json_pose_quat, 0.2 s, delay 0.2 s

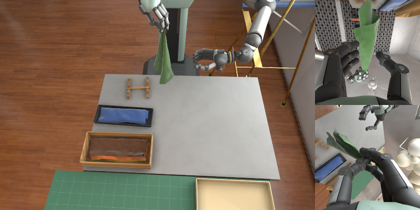R 623 -21 1206, 29 56 -78, 24 74 62, 0, tips 0 -3 144, 23 -8 143, 0 10 150, -23 -5 143. L 629 143 1002, 10 -99 -13, 99 9 7, 39, tips 0 29 145, 23 -27 147, 0 -27 147, -23 -27 147. Base. Camera 1451 35 1870, -54 -7 -84, -7 100 -4
{"right": {"position": [0.623, -0.021, 1.206], "rotation": [0.103, 0.163, 0.928, 0.317], "gripper": 0.000, "thumb": [0.000, -0.003, 0.144], "index": [0.023, -0.008, 0.143], "middle": [0.000, 0.010, 0.150], "ring": [-0.023, -0.005, 0.143]}, "left": {"position": [0.629, 0.143, 1.002], "rotation": [0.502, 0.524, 0.541, -0.425], "gripper": 0.039, "thumb": [0.000, 0.029, 0.145], "index": [0.023, -0.027, 0.147], "middle": [0.000, -0.027, 0.147], "ring": [-0.023, -0.027, 0.147]}, "base": [0.000, 0.000, 0.000]}

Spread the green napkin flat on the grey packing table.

{"right": {"position": [0.623, -0.029, 1.209], "rotation": [0.078, 0.255, 0.911, 0.316], "thumb": [0.000, 0.011, 0.137], "index": [0.023, -0.007, 0.143], "middle": [0.000, -0.009, 0.142]}, "left": {"position": [0.631, 0.129, 0.985], "rotation": [0.510, 0.496, 0.535, -0.456], "gripper": 0.036, "thumb": [0.000, 0.027, 0.145], "index": [0.023, -0.026, 0.147]}}
